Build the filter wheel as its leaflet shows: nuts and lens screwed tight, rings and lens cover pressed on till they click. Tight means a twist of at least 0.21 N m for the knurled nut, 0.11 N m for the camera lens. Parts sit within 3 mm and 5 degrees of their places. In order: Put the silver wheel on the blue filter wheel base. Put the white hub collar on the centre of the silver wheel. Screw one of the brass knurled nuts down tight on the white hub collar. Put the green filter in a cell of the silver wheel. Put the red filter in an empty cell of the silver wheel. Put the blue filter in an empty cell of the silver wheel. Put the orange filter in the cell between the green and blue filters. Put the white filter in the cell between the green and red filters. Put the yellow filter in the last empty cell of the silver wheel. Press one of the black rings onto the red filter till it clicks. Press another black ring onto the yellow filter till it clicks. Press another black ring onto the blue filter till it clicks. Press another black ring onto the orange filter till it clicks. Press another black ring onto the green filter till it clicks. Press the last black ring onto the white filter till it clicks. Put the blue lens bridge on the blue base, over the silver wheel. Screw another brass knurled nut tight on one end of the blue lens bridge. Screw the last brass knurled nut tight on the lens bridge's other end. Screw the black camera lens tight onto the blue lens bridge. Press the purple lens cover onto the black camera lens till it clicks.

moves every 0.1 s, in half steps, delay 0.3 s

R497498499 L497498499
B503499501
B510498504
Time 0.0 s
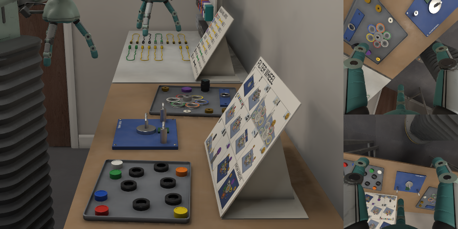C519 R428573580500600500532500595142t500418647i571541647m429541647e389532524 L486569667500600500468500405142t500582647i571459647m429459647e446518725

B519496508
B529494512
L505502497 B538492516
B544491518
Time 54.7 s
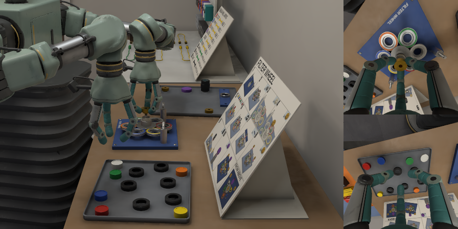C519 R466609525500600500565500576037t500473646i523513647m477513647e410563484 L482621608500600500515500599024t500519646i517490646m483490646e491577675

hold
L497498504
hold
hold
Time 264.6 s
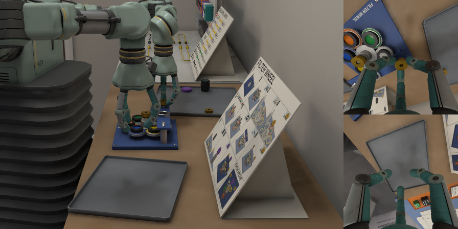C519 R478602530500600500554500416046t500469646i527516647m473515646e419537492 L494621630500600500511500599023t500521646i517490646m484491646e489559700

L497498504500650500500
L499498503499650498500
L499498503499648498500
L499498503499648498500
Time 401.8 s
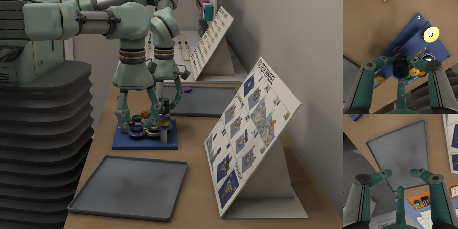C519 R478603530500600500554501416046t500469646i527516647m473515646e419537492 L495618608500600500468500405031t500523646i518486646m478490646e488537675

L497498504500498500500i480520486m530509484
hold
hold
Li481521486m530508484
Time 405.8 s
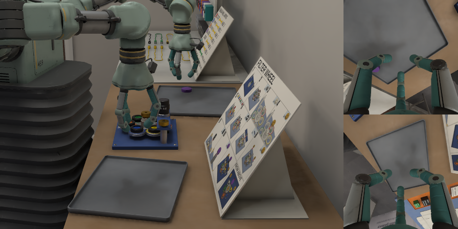C519 R478602530500600500554500416046t500469646i527516647m473515646e419537492 L512615695500600499472500404046t500531647i527485647m473485647e461541741

L517536612
L514538593502496499500e485536519
L508536567e493536512
L505530542e500526504
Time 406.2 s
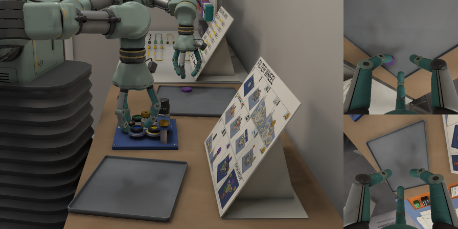C519 R478602530500600500554500416046t500469646i527516647m473515646e419537492 L515620713500600499473499404046t500531647i527485647m473485647e454549749

L502520521
hold
hold
L497496499
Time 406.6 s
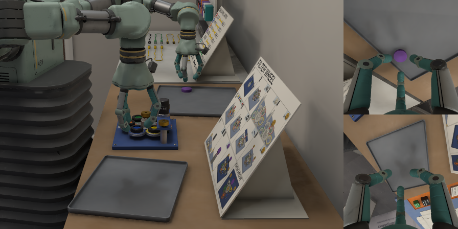C519 R478602530500600500554500416046t500469646i527516647m473515646e419537492 L517626722500600500475500403046t500531647i527485647m473485647e453554751

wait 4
L497496495
hold
hold
hold
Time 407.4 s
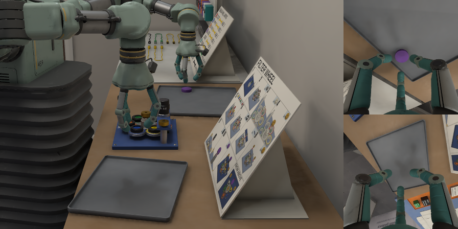C519 R478602530500600500554500416046t500469646i527516647m473515646e419537492 L517627723500600500475500403046t500531647i527485647m473485647e453554751

hold
L494516501
L492532502501500502500
L492544502
L496540500
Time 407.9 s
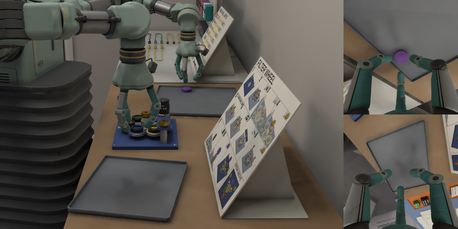C519 R478602530500600500554500416046t500469646i527516647m473515646e419537492 L517627722501600500475500403046t500531647i527485647m473485647e453554751

L497532499
L497524499
L497520499
L497514499
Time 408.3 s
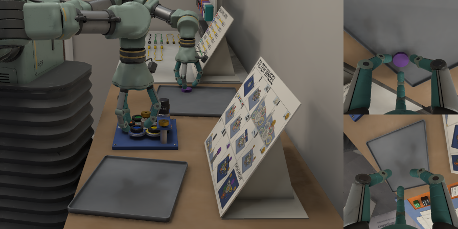C519 R478602530500600500554500416046t500469646i527516647m473515646e419537492 L516634723499600500475500403046t500531647i527485647m473485647e454557750

L497508499
hold
Li501500500
hold
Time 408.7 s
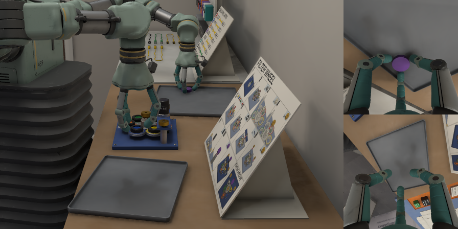C519 R478602530500600500554500416046t500469646i527516647m473515646e419537492 L516637722500600500475500403046t500531647i526485647m473485647e454558750

hold
Lt500495500i496502500m504502500
hold
Lt500495500
Lt500495500i496502500m504502500
Lt500499500i499501500m501501500
L496502502t500495498i493504497m507504497
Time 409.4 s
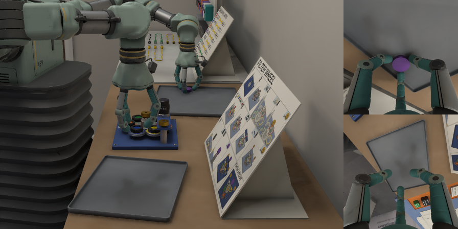C519 R478602530500600500554500416046t500469646i527516647m473515646e419537492 L516637722500600500475500403039t500527647i524486647m476486647e454558750

L496496502t500491496i488508494m512507494
L496486502t500488495i485509493m515509493
L497476490
L501470470
L503474443m514507494
L508478416
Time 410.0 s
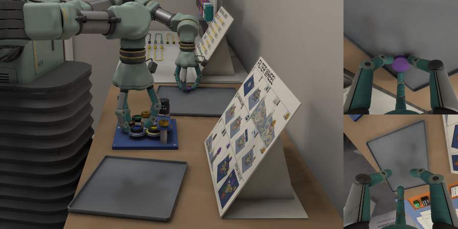C519 R478602530500600500554500416046t500469646i527516647m473515646e419537492 L516635722500600500475500403036t500525646i522487646m477487646e454557750

L510486393
L513490376
L513494367
L512496361
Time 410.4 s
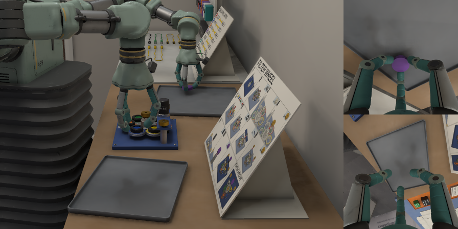C519 R478602530500600500554500416046t500469646i527516647m473515646e419537492 L518633708500600500475500403035t500525646i522487646m478487646e459555746

L508494361
L505492360e568490416
L504480362
L501464366
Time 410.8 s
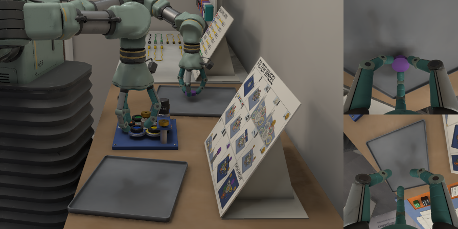C519 R478602530500600500554500416046t500469646i527516647m473515646e419537492 L519632686499600501475501403036t500525646i522487646m478487646e470554735

L498452369
L493446372
L489444372
L482444373
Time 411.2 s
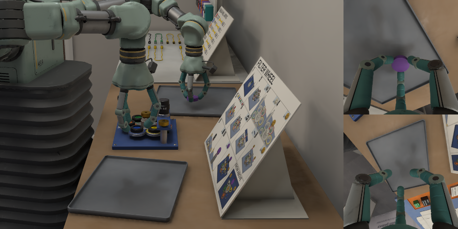C519 R478602530500600500554500416046t500469646i527516647m473515646e419537492 L520628666499600501475501403036t500525646i522487646m478487646e479551721

L478442373
L470444375
L462444376497500499500
L451446381
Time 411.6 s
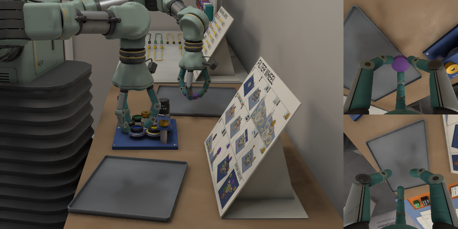C519 R478602530500600500554500416046t500469646i527516647m473515646e419537492 L517619645500600501475501403036t500525646i522487646m478487646e485546706

L443450388
L433458395
L429466410
L433476426
